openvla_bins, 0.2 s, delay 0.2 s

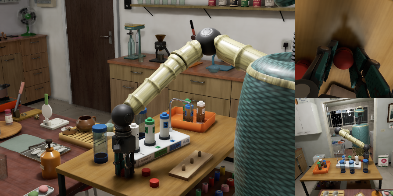R -90 287 1459, 2 96 29, -84 -15 53, 34. Base. Camera 1616, -1 -96 -29

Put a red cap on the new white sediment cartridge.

128 102 122 128 128 128 0 128 128 128
